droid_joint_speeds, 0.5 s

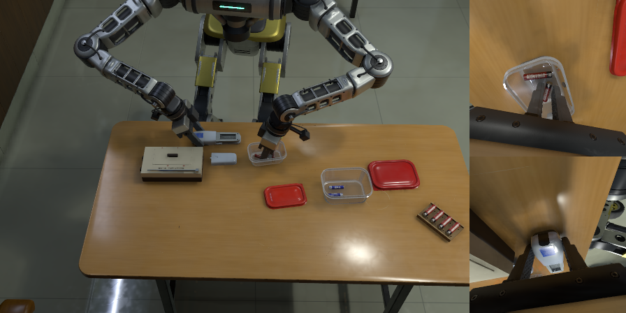R joints 60 46 -82 113 82 -62 -37, 360 -68 537, -7 47 -88, -99 -15 0, 48. L joints 67 50 -84 110 76 -71 -46, 408 147 541, 5 -23 -97, 96 -25 11, 15. Torso joints 104. Base. Camera 1411 231 1755, -63 -11 -77, -16 99 -1

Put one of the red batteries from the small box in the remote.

[0.00, 0.00, 0.00, 0.00, 0.00, 0.00, 0.00, 0.65, 0.00, 0.00, 0.00, 0.01, 0.01, -0.01, 0.00, 1.00, 0.000, 0.000, 0.000, 0.000]
